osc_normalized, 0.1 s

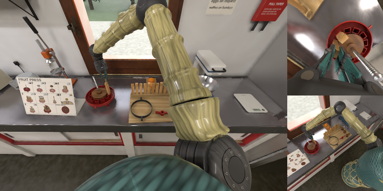R 886 -283 210, 0 -1 -100, 19 98 -1, 11. Base. Head -40 45. Camera 113 -53 751, 54 -45 -71, -64 -77 0

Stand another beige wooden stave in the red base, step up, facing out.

[-0.002, 0.000, -0.024, 0.000, 0.000, 0.000, 1.00, 0.000, 0.000, 0.000, 0.000, 0.000]
